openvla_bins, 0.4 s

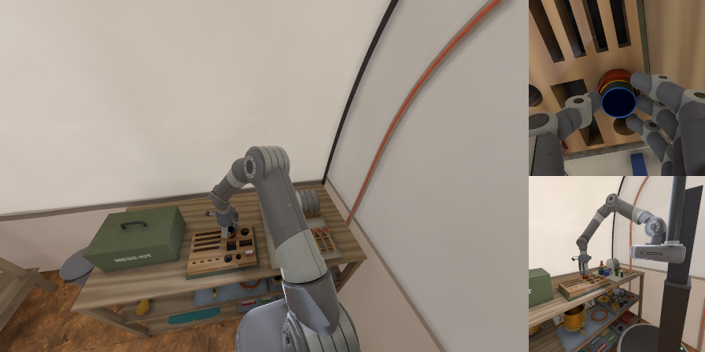R -192 294 975, 3 75 67, 10 -66 74, 40, tips 0 -31 176, 30 24 177, 0 33 179, -30 24 177. Base. Camera 959, 0 -76 -64

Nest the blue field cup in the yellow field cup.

128 128 128 128 128 128 86 128 122 128 128 135 128 128 132 128 128 135 128 128 128 128
